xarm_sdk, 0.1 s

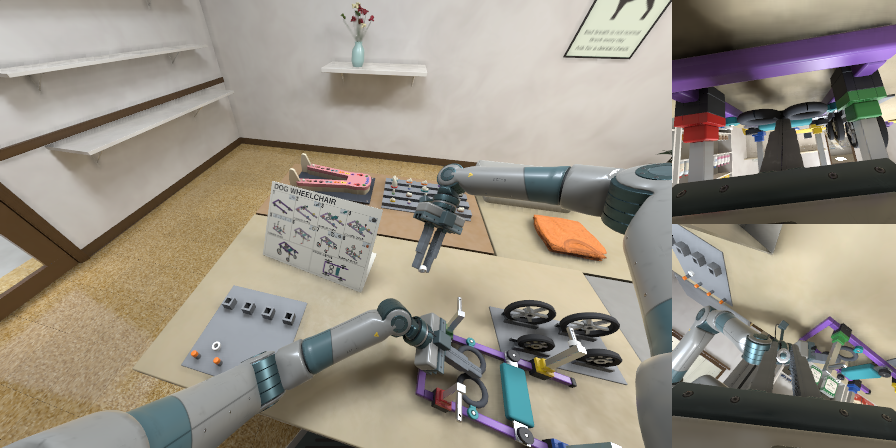R 513 -239 198, -65 36 -67, -9 -91 -41, 20. L 299 -353 43, -33 -81 -48, 93 -38 0, 0. Base. Head 0 43. Camera 138 -2 707, 73 0 -68, 0 -100 0
right.set_servo_cartesian([513.5, -239.2, 198.1, -148.3, 38.6, 15.6])
right.set_gripper_position(136)
left.set_servo_cartesian([299.3, -352.8, 43.4, 179.8, 61.2, 67.7])
left.set_gripper_position(0)
base.move(0.0, 0.0, 0.0)
head.move(-0.1, 42.8)

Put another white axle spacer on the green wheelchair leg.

right.set_servo_cartesian([499.2, -316.8, 184.6, -165.7, 48.9, -5.5])
right.set_gripper_position(0)
left.set_servo_cartesian([299.7, -351.2, 37.7, 180.1, 60.2, 67.9])
left.set_gripper_position(33)
